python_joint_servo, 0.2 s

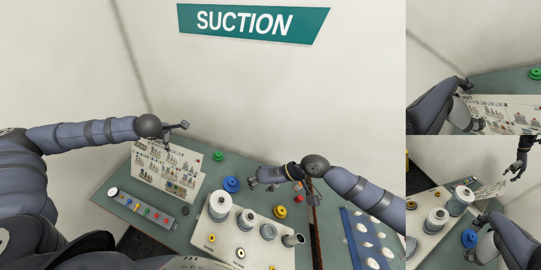R joints 41 61 -62 115 91 -57 -48, 395 -178 975, -1 1 -100, 4 100 1, 46, tips 15 16 124, 24 77 126, 6 77 125, -10 40 66, -21 39 60. L joints 73 60 -82 129 42 -89 89, 480 241 1082, 0 0 -100, -94 -34 0, 64, tips 15 -7 125, 24 -86 125, 6 -86 125, -10 -41 66, -21 -39 60. Torso joints 830. Base. Camera 129 15 1541, 67 13 -73, 19 -98 0
right.servo_j([0.721, 1.070, -1.076, 2.005, 1.594, -0.998, -0.833])
right.gripper.move(0.046)
right.move_thumb(0.015, 0.016, 0.124)
right.move_index(0.024, 0.077, 0.126)
right.move_middle(0.006, 0.077, 0.125)
right.move_ring(-0.010, 0.040, 0.066)
right.move_little(-0.021, 0.039, 0.060)
left.servo_j([1.274, 1.046, -1.427, 2.255, 0.739, -1.559, 1.551])
left.gripper.move(0.064)
left.move_thumb(0.015, -0.007, 0.125)
left.move_index(0.024, -0.086, 0.125)
left.move_middle(0.006, -0.086, 0.125)
left.move_ring(-0.010, -0.041, 0.066)
left.move_little(-0.021, -0.039, 0.060)
torso.move(0.830)
base.move(0.000, 0.000, 0.000)

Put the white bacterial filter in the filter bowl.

right.servo_j([0.683, 1.136, -1.052, 1.911, 1.654, -0.934, -0.895])
right.gripper.move(0.047)
left.servo_j([1.275, 1.046, -1.427, 2.255, 0.740, -1.559, 1.550])
left.move_thumb(0.015, -0.007, 0.124)
left.move_middle(0.006, -0.087, 0.125)
left.move_little(-0.021, -0.039, 0.059)
